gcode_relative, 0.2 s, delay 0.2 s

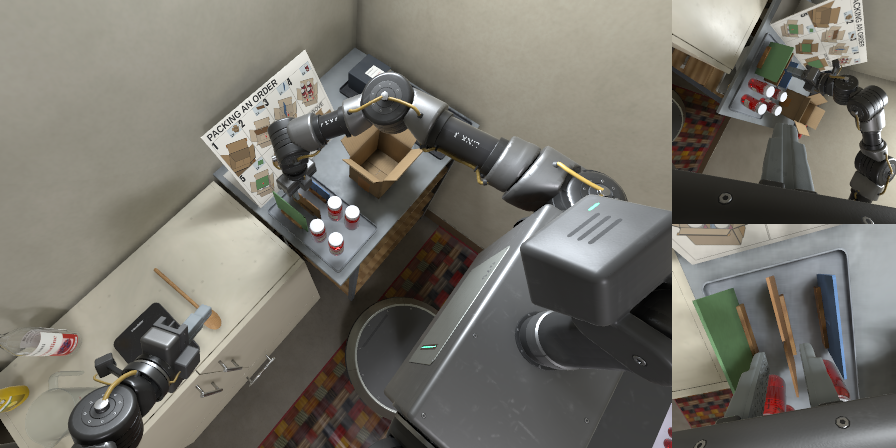R 620 -105 121, 0 0 -100, -3 -100 0, 31. L 470 278 417, 29 -71 -64, 24 -59 77, 0. Base. Camera 231 168 1036, 24 -26 -93, -77 -63 -2

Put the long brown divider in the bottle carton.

T1 G91 G1 X-0.3 Y0.1 Z-14.4
